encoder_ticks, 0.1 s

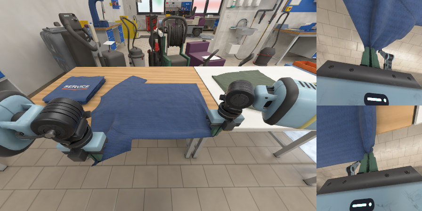R joints 125 53 -98 112 91 -84 59, 484 -249 35, 0 1 -100, 0 -100 -1, 4. L joints 126 56 -96 135 -90 87 -101, 374 216 50, 0 0 -100, 0 -100 0, 4. Torso joints 348. Base. Head 0 42. Camera 218 0 435, 74 0 -67, 0 -100 0
3472,2646,935,3321,3078,1090,2719,4,3480,2684,961,3585,1028,3038,900,4,348,0,0,2048,2047,2526

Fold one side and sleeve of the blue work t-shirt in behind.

3482,2643,942,3314,3089,1079,2714,2,3523,2678,967,3571,1074,3051,891,3,346,0,0,2048,2047,2526
